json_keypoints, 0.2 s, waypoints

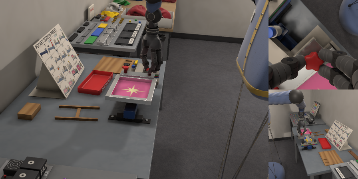R 547 -290 162, 0 0 -100, -65 76 1, 19, tips 0 -24 176, 15 18 178, -15 19 178. Base. Camera 487 1346 801, 7 -90 -42, -99 -10 5
{"arm": {"points": [547.1, -290.9, 282.1, 559.5, -305.3, 162.0, 533.9, -275.4, 162.2], "thumb": [0.0, -23.5, 176.4], "index": [15.2, 18.2, 177.7], "middle": [-15.2, 18.5, 178.2]}, "base": [0.0, 0.0, 0.000]}

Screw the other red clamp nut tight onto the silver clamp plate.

{"arm": {"points": [547.0, -291.5, 282.7, 555.6, -298.5, 162.6, 537.3, -283.1, 162.8], "thumb": [0.0, -9.0, 170.4], "index": [15.2, 7.2, 173.7], "middle": [-15.2, 5.9, 173.1]}, "base": [-0.1, 0.0, 0.000]}
